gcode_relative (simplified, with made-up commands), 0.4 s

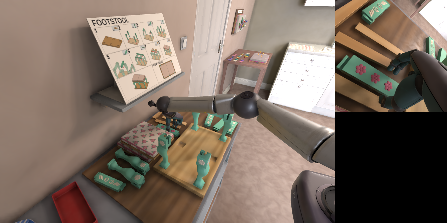R 632 -389 48, 1 7 -100, -21 -98 -7, 53, tips 15 13 124, 24 81 125, 6 81 125, -10 40 67, -22 39 59. Base. Camera 389 325 659, 30 -78 -55, -93 -36 1

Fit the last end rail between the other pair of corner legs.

G91 G1 X0.7 Y1.2 Z-13.6 A0.0 B0.0 C0.0 S53.1
